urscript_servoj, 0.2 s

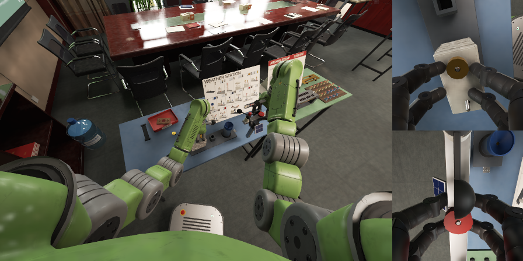R joints 10 20 73 19 121 147 80, 596 -287 273, -1 0 -100, 86 51 -1, 16, tips 19 -15 145, 18 17 145, -18 17 145, -18 -16 145. L joints -20 26 2 86 116 152 152, 531 32 117, 0 0 -100, -96 -27 0, 28, tips 18 22 147, 18 -23 147, -18 -22 146, -18 22 147. Torso joints 752. Base. Camera 106 6 807, 56 6 -83, 10 -99 0
servoj([0.1705, 0.3573, 1.2711, 0.3262, 2.1042, 2.5634, 1.4043]) # right
rq_move(222) # right
set_thumb([0.019, -0.015, 0.145]) # right
set_index([0.018, 0.017, 0.145]) # right
set_middle([-0.018, 0.017, 0.145]) # right
set_ring([-0.018, -0.016, 0.145]) # right
servoj([-0.3533, 0.4496, 0.0426, 1.5079, 2.0253, 2.6615, 2.6540]) # left
rq_move(197) # left
set_thumb([0.018, 0.022, 0.147]) # left
set_index([0.018, -0.023, 0.147]) # left
set_middle([-0.018, -0.022, 0.146]) # left
set_ring([-0.018, 0.022, 0.147]) # left
set_torso([0.752])
set_base([0.000, 0.000, 0.0000])

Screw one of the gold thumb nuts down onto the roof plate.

servoj([0.1701, 0.3584, 1.2737, 0.3239, 2.1021, 2.5657, 1.4027]) # right
rq_move(251) # right
set_thumb([0.019, 0.023, 0.119]) # right
set_index([0.017, -0.036, 0.099]) # right
set_middle([-0.019, -0.035, 0.103]) # right
set_ring([-0.019, 0.035, 0.100]) # right
servoj([-0.3593, 0.4468, 0.0273, 1.5324, 2.0073, 2.6827, 2.9100]) # left
rq_move(218) # left
set_thumb([0.018, 0.016, 0.147]) # left
set_index([0.018, -0.017, 0.147]) # left
set_middle([-0.018, -0.018, 0.146]) # left
set_ring([-0.018, 0.017, 0.147]) # left
